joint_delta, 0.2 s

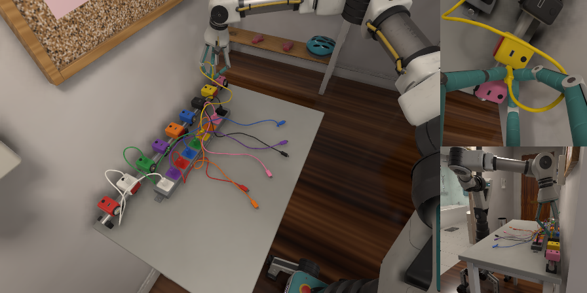R joints 119 56 -119 83 99 -71 24, 703 -469 122, 21 0 -98, 98 -1 21, 2, tips 0 -15 198, 5 1 199, -2 0 199. Torso joints 278. Base. Camera 277 201 681, 32 -53 -79, -88 -47 -4

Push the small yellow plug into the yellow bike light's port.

R502499492523475507526526t500519493i471486485m528485485 B500500500
